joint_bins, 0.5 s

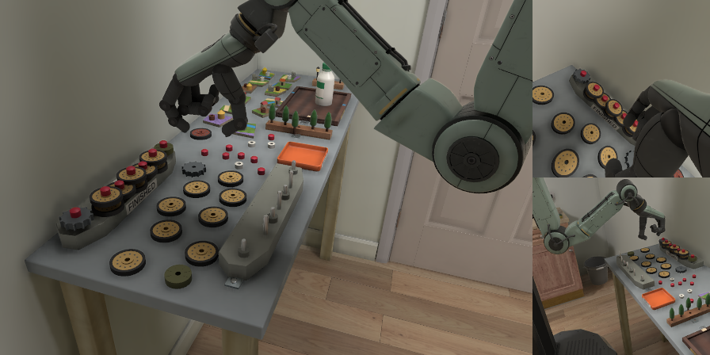R joints -1 2 122 15 -90 -21, 538 78 892, -1 -1 -100, 89 45 -1, 35, tips 21 19 135, 20 93 137, 8 52 90, -14 48 79. Torso joints 654. Base. Camera 66 562 1198, 50 -70 -51, -80 -59 3

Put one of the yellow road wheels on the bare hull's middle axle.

85 128 100 114 161 142 77 128 128 128 128 128 128 128 128 128 128 128 128 128 128 128 128
